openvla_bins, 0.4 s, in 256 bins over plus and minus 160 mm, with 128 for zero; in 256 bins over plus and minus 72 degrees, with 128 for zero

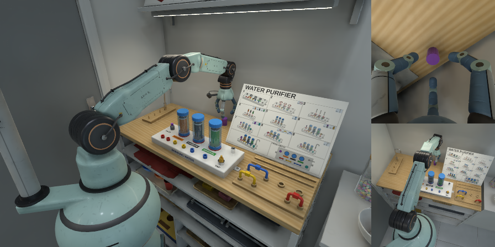R 220 -60 1158, 6 87 49, 37 -47 80, 65, tips 0 -40 147, 36 21 147, -35 20 146. Base. Camera 591, -5 -88 -48

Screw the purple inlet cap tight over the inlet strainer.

130 145 137 128 128 128 88 128 133 128 125 126 128 131 127 128 128 128 128
